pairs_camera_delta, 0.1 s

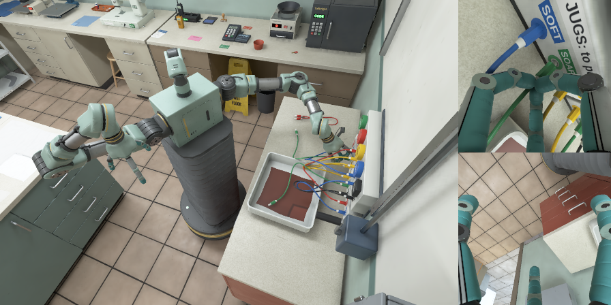R -342 44 873, 8 60 79, 99 -11 -2, 142, tips 0 -82 147, 71 41 147, -71 41 147. L 569 28 1218, 64 62 45, 69 -19 -70, 1, tips 0 9 130, 9 -2 135, -8 -2 135. Base. Camera 1132, -8 -60 -79

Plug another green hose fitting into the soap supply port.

R: position x=+0 y=+0 z=+0 | L: position x=+12 y=+1 z=-5 rotation rx=-1.8 ry=+4.4 rz=-3.5 grip=-1 thumb thumb_x=+0 thumb_y=-4 thumb_z=-3 index index_x=-16 index_y=+6 index_z=-12 middle middle_x=+16 middle_y=+7 middle_z=-12 | base forward=+0 left=+0 turn_left=+0.0
